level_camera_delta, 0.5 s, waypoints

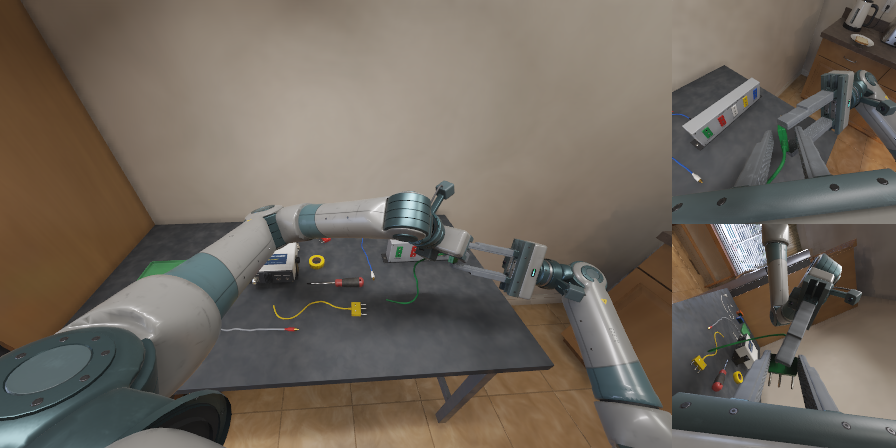R 297 407 403, -97 -8 23, 19 -86 48, 44. L 287 407 407, 65 68 34, 65 -26 -71, 36. Base. Head 29 38. Camera 693, 0 61 79, 100 0 0

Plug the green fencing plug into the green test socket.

R500500500500500500490 L500500500500500500464 B500500500
